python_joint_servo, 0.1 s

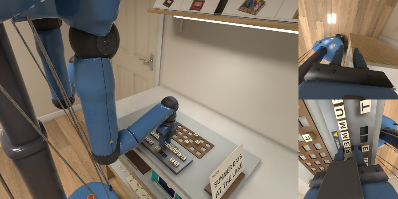R joints -1 -7 114 0 -107 91, 390 -211 888, 0 0 -100, -100 0 0, 34. L joints 55 -7 121 0 -113 -145, 249 459 919, 0 0 -100, 100 0 0, 34. Torso joints 751. Base. Camera -104 -613 1502, 59 63 -51, 75 -66 4
right.servo_j([-0.012, -0.115, 1.992, 0.004, -1.874, 1.582])
right.gripper.move(0.034)
left.servo_j([0.967, -0.128, 2.106, 0.005, -1.979, -2.533])
left.gripper.move(0.034)
torso.move(0.751)
base.move(0.000, 0.000, 0.000)

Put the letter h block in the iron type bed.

right.servo_j([-0.011, -0.111, 2.019, 0.004, -1.904, 1.580])
